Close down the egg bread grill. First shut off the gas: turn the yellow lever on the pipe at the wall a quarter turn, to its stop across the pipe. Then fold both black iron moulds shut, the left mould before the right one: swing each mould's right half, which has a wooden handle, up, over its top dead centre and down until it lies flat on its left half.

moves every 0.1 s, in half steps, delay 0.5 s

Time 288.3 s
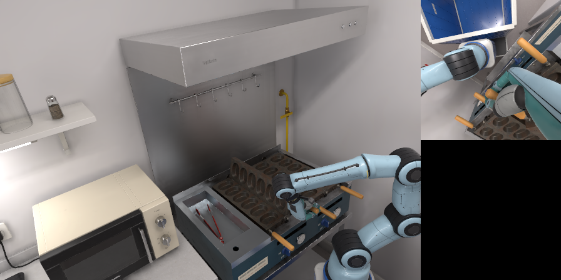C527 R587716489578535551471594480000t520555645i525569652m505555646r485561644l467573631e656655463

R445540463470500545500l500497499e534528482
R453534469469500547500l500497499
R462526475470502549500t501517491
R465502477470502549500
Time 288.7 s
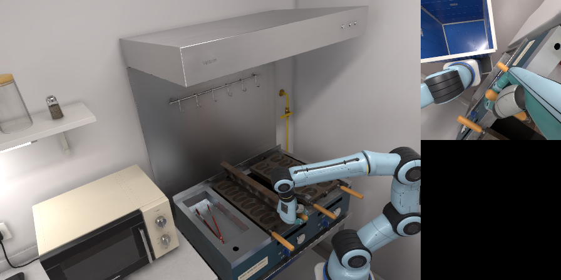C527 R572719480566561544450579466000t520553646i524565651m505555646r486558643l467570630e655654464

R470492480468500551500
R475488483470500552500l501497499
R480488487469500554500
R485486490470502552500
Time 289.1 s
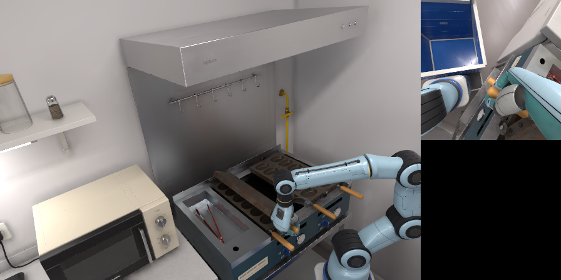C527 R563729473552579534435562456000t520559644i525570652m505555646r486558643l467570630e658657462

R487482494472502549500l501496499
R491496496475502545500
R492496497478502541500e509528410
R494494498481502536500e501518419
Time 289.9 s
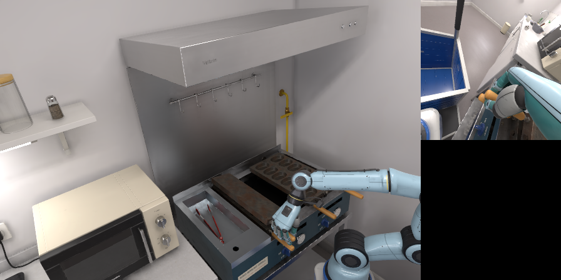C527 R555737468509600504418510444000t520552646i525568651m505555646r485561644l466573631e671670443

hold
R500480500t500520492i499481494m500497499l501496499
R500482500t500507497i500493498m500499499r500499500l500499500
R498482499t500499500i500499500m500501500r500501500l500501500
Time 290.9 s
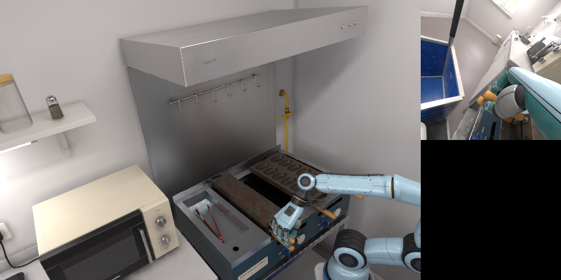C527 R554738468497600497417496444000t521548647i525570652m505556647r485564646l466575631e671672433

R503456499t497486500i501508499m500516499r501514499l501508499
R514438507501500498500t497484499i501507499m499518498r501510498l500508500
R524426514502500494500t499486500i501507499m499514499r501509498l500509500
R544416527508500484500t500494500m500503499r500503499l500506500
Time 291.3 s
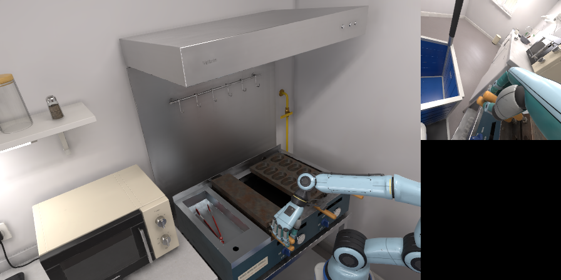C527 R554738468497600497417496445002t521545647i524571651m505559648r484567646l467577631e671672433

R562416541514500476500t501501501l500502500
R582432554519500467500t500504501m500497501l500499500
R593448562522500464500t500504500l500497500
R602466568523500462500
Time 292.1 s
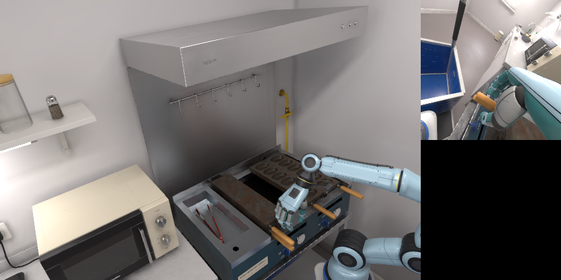C527 R563717474504600504417506445045t518523648i525585649m505587649r485587645l467591630e670669427

R611504572523500462500
R611512572523500462500e451506470
R611518572523500462500
R608526572523500462500
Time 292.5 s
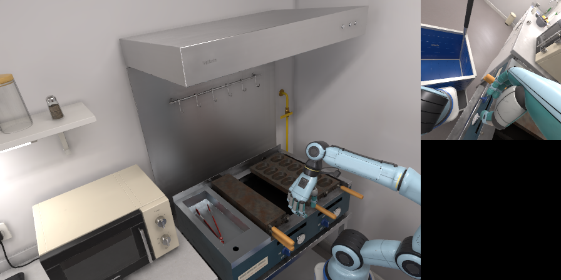C527 R580712485522596516420527447042t518526648i525585649m504586649r485587645l468589630e663667418

R608532572523500462500
R607542571523500462500
R606550568523500462500
R603560566523500462500
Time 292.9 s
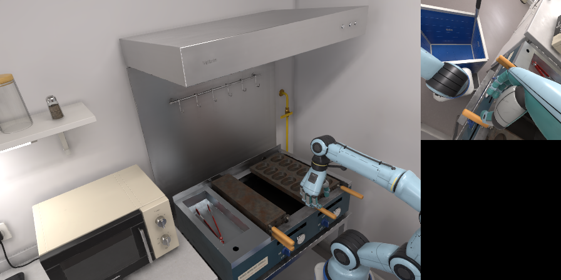C527 R599711497540588527427548452042t518526648i525585649m504586649r485587645l468589630e654667410

R599568564523498462500
R593578562522498464500
R589584557519498467500e454522501
R580586553514498476500
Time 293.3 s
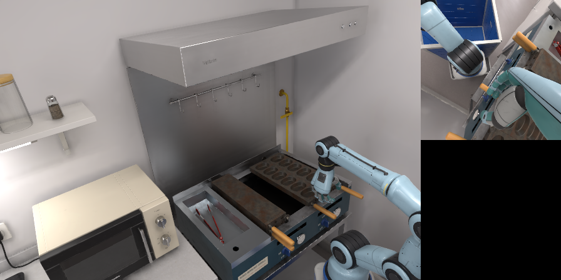C527 R617715510555575537437567460042t518526648i525585649m504586649r485587645l468589630e643668405

R571580545
R555568537
R541554525
R523536516
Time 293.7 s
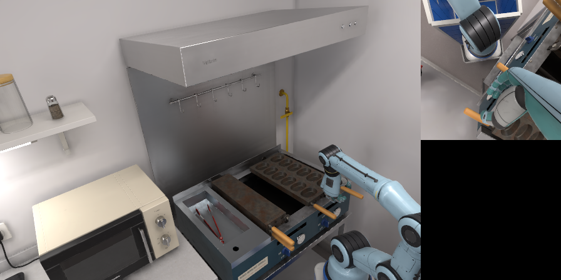C527 R634724521568557545452582469042t518526648i525585649m504586649r485587645l468589630e635670403

R513522506
hold
hold
R500502500
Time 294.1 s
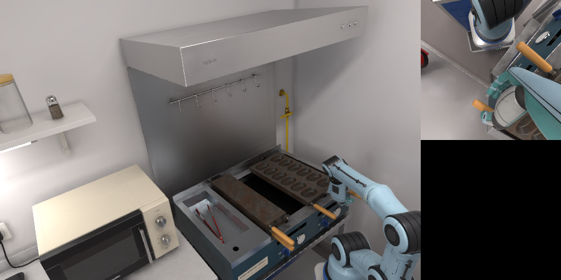C527 R647736529574547548460588474042t518526648i525585649m504586649r485587645l468589630e624671406

hold
R510508507t500502500i500497500m500496500r500497500l500497500
R528518519t500504500i500496500m500494500r500495500l500496500
R542528528i500496500r500495500l500496500
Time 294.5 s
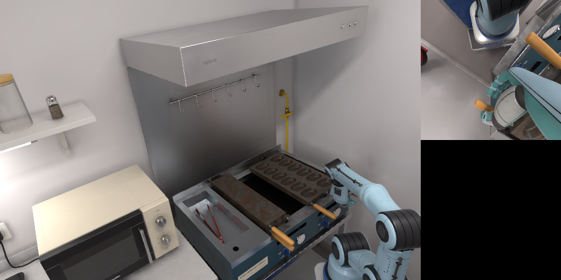C527 R650741531574547549461588474042t518526648i525585649m504586649r485587645l468589630e620670407

R547532531t500504500i500496500m500494500r500495500l500495500
R543528526t500503500i500496500m500494500r500495500l500495500
R534524521t500503500i500496500m500494500r500495500l500495500
R524518514t500504500i500496500m500494500r500495500l500495500
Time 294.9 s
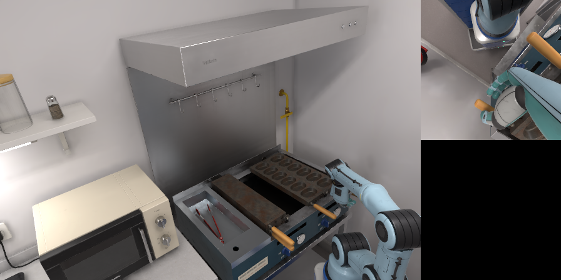C527 R650741532573547549461588474040t518527648i525584649m504584649r485585645l468588630e620670408

R515512510t500504500i500495500m500494500r500495500l500495500
R510508507t500504500i500495500m500494500r500495500l500495500
Rt500504500i500495500m500494500r500495500l500495500
R505504503t500504500i500495500m500494500r500495500l500495500
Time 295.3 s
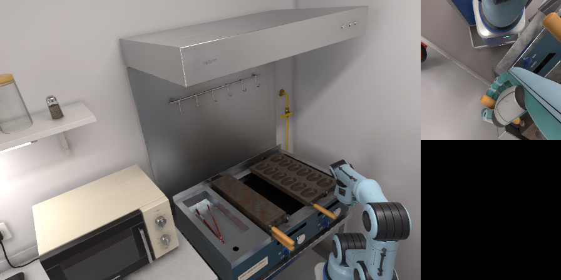C527 R658746536573547549461588474029t518531648i525579649m505576649r485579645l468582630e613668415

Rt500504500i500495500m500494499r500495500l500495500
Rt500504500i500495500m500494499r500495500l500494500
R502500501t499504500i500495500m500496500r500495500l500494500
R503494502t499504500i500495500r500495500l500494500
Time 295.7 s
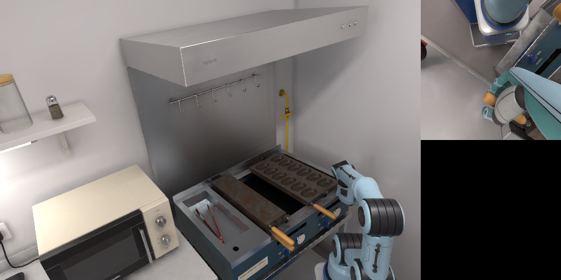C527 R660749538573547549461588474018t518535648i525573649m505569649r485572645l468576630e611667418

R505486503502500497500t499500500i500495500r500496500
R505474503504500493500t500503499i500499499m500499499r500495500l500496500e502510489
R507464504507500490500t501513496i499494497m501497498r500499500l500499499
R507452504509500487500t503524492i499489495m501494497l501497499
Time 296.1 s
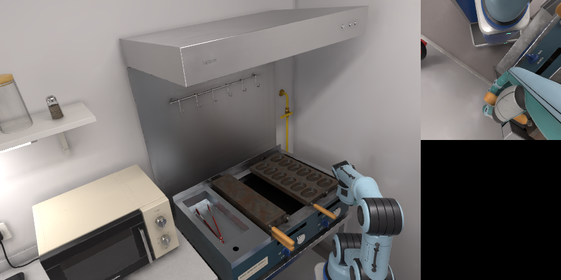C527 R661749538574547549461588474007t518540648i525567649m504562649r485566645l468569630e611666419

R506442506513500484500t503528489i499485494m501491497r500497500l501493498
R502424504517500482500t502518492i499483494m500493497r501496498l502492498
R497404501518500483500t500504498i499484495m500496498r501495498
R489390495519500486500t501510495i498478492m500494497r501493497l502489497
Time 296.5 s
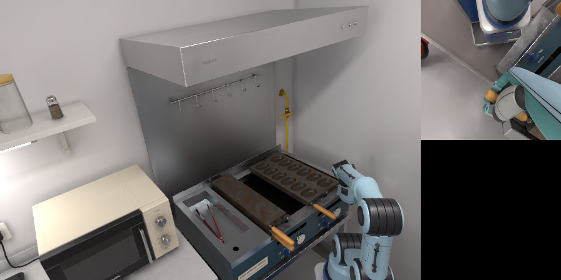C527 R662747539574545549463589475001t518543648i525563649m505560649r485561645l466568631e611667419

R477386487516500491500t501511494i498476491m501493496r501494497
R463386476511500498500l502490497e546498449
R450390467m501494497e555492453
R437400458502500511500r501496498l501491498
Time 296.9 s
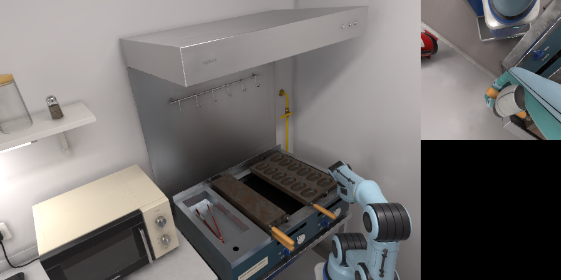C527 R662741539579533551474594479000t520560642i526571651m505558648r485563646l466575632e614669415

R425414447496498521500l500493498
R413432442488498528500
R407450438482498538500r500497499
R404470438478498543500
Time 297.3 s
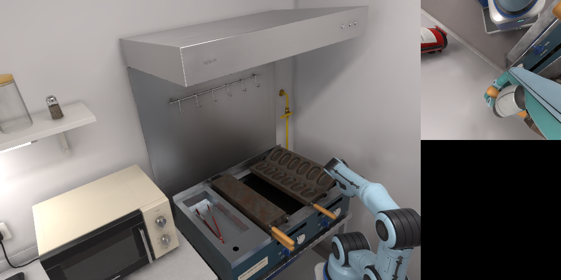C527 R660727538582521553484598486000t521562641i528571651m506557647r485562645l467574632e621671409

R404488438475498548500
R406504440472500549500r500497499
R411518443471500548500t501518492i496484494l501496499
R419530448471500548500t501519492
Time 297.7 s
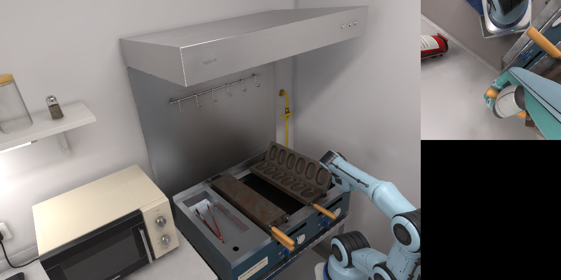C527 R651717532581527552479596483000t521559642i528568650m506556647r486561644l466574631e631670405

R429538455472500546500t502516493i497483493r500499500
R439538462472500546500t501515493m500496498
R447534467472502546500i499479492m500495498r501498499
R455526470473502547500t501514493l501496499
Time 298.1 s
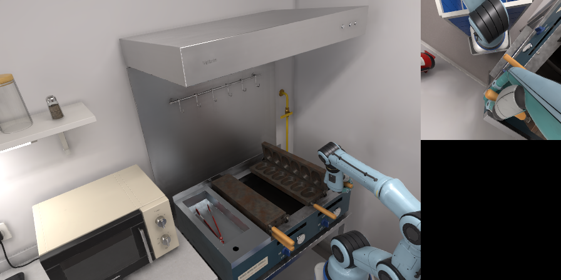C527 R636716522571552547457586471000t520555643i527564649m506553646r485559644l466571630e637668404

R462520475472502549500
R470514480471502550500
R476508486471500550500r500498499
R481500489473500552500
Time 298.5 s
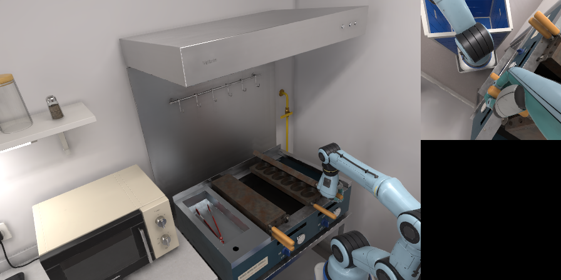C527 R624726514558573537440568458000t520559643i526568650m506555647r485559644l466572630e635667404

R484496492474500550500e419476564
R487490494474502550500
R489486498475502548500
R491484499476502544500
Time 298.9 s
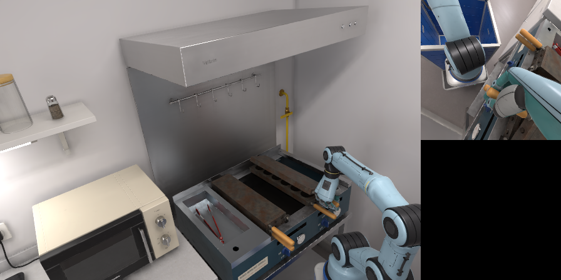C527 R618734510540589524427546450000t520559643i528568651m505555647r486560644l466573631e624665406

R493484500479502539500
R496486499482502531500
hold
hold
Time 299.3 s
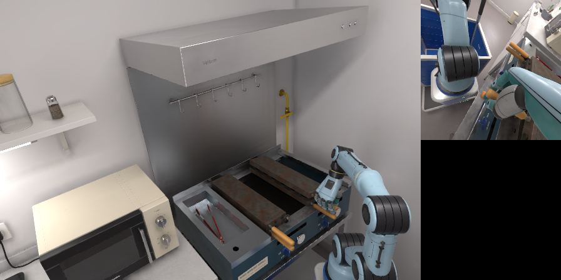C527 R615737508517598510419520445000t520556644i528565649m505554647r485560644l466573631e612661415

hold
R499484502
hold
Rt501516493i497487495m500497498r500498499l501497499
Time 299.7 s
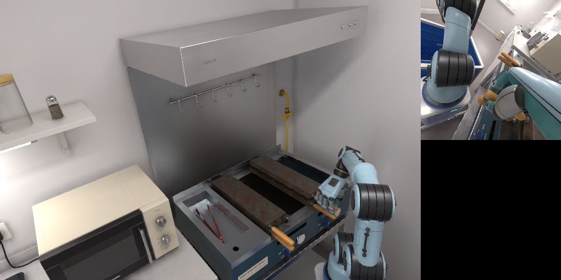C527 R613737507499600499417499444000t520552645i527563649m505554647r485560644l466573631e607657425

R497486501t500506498i499496498m500499499r500499500l500499500
R496488499t500499500i500499500m500501500r500501500l500501500
R496488499i500499500
Rt500503498i500499499r501499498
R497486501t500503499i500499499m500501500l500500499
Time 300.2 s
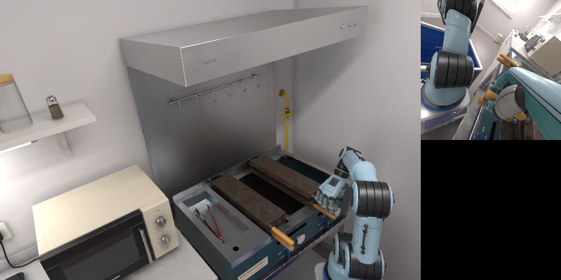C527 R613737507497600497417496444000t520552645i527563649m505554647r485560644l466573631e607657428

Rt500501499i500501499m500503500r500501499l500503500
R496486499t499494500i500506499m500512502r500507499l501503499
R494482498t498486501i499511500m500520502r500509499l500505499
R494470498t497479502i498514500m500528502r500515499l501509499
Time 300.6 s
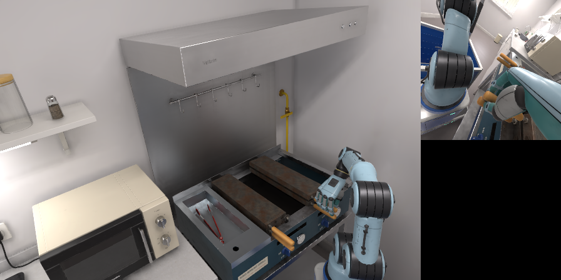C527 R613738506497600497417496444000t520547646i528567650m505555647r485563645l466575631e607657428

R496454499t498482501i498512500m500525501r501518499l500510500
R499432502501500498500t500486501i498510500m500520498r502514498l501511500
R496412502503500495500t500489500i499509500m499510500r500512500l500510500
R492390504509500487500t500491500i499508500m499506501r499507501l500509500
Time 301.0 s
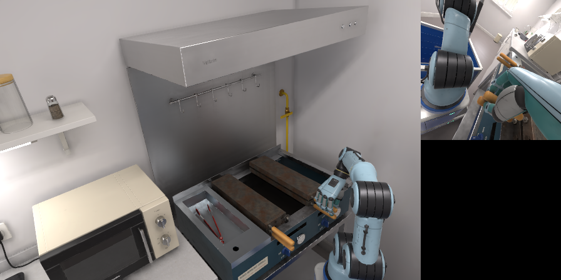C527 R613738506497600497417496445002t520544646i528570649m505559646r485568644l467577630e607657427

R487378508513500480500t500495500i500506500m500500501l500504500
R485378512516500477500t500499500
R485388512514500478500t500501500
R485410512512500482500t500502500
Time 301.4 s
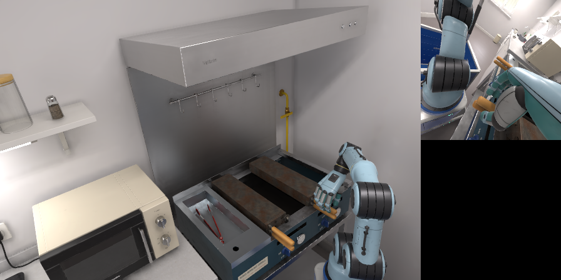C527 R612730506497600498417496445047t518523648i525585649m505590648r486588643l467590630e607656426

R488432511510500485500t500502500
R493458507
hold
hold
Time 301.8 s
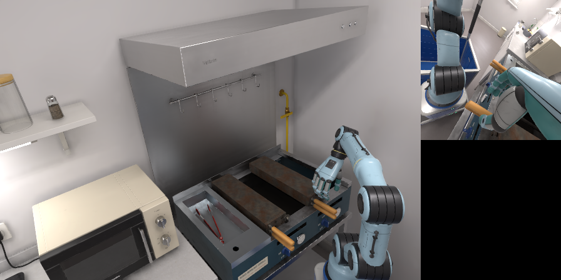C527 R611710508508600505417509445058t518517648i525592649m505593649r485593644l467595630e610655420

hold
hold
hold
hold
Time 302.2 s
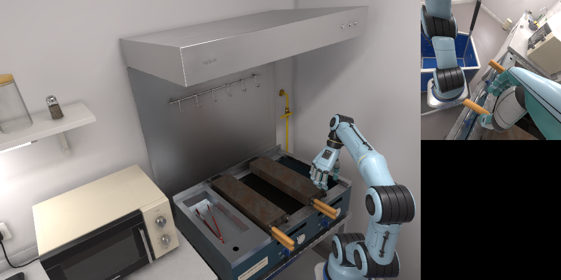C527 R609699510516598510418519445056t518519648i525592649m505593649r485593644l467595630e615654417

hold
hold
hold
hold
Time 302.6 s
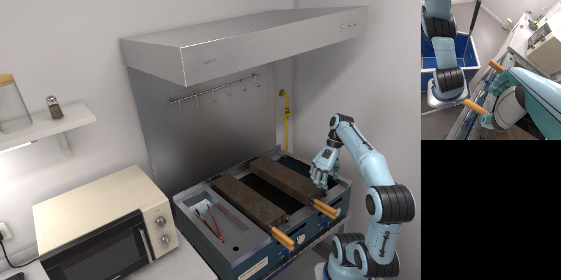C527 R609699510516598510418519446056t518519648i525592649m505593649r485593644l467595630e615654418

hold
hold
hold
hold
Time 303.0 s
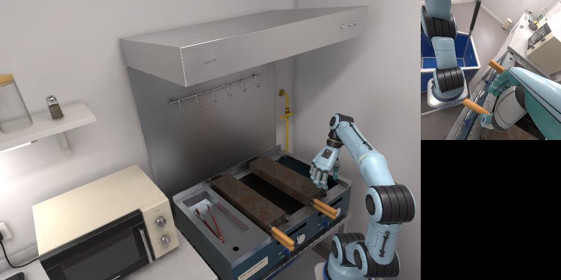C527 R609699510516598510418519446056t518519648i525592649m505593649r485593644l467595630e615654417

done
